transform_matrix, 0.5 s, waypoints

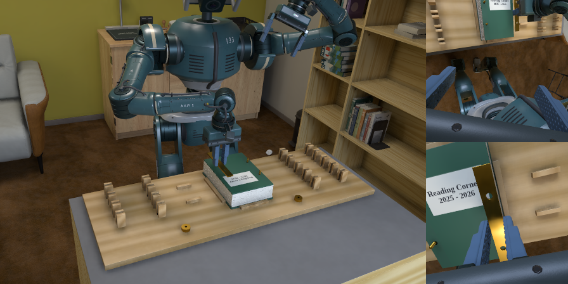R 451 -74 950, 0 0 -100, 12 -99 0, 19. L 293 166 1268, 11 -41 -90, -21 -90 38, 110. Base. Camera 1456 -485 1609, -82 31 -48, 32 94 6
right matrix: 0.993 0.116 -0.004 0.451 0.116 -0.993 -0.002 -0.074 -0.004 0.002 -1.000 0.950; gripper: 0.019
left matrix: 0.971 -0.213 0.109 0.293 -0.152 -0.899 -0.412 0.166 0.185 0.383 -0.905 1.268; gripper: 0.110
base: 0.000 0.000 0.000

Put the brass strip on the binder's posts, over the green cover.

right matrix: 0.993 0.117 -0.002 0.441 0.117 -0.993 0.000 0.031 -0.002 -0.001 -1.000 0.946; gripper: 0.000
left matrix: 0.971 -0.214 0.109 0.293 -0.152 -0.898 -0.413 0.166 0.186 0.384 -0.904 1.268
